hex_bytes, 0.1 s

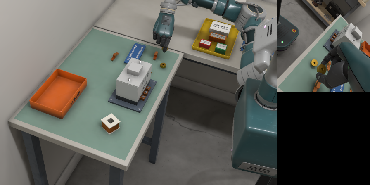R 169 900 1162, -1 100 0, -20 0 -98, 10, tips 15 28 124, 16 62 124, 7 45 63, -10 43 55, -22 42 51. Base. Camera 977, 5 71 70, 100 -7 0

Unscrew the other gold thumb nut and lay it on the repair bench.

82077F8B07FE7FE9AEFFF800800800800800800800800800800800800800800800800800800
